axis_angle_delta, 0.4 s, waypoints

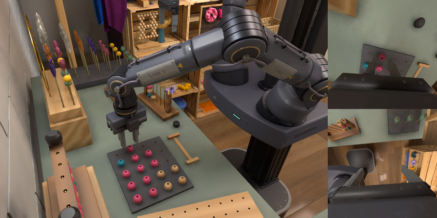R 230 -402 252, 1 0 -100, 0 -100 0, 110. L 579 19 54, 0 0 -100, -99 -16 0, 34. Base. Camera 737 580 612, -36 -72 -60, -90 44 1

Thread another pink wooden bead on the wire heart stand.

right position: 0.0 0.0 0.0
left position: 0.0 -0.1 -3.0; rotation: 0.17 -0.98 0.13 0.2
base: 0.0 0.0 0.0
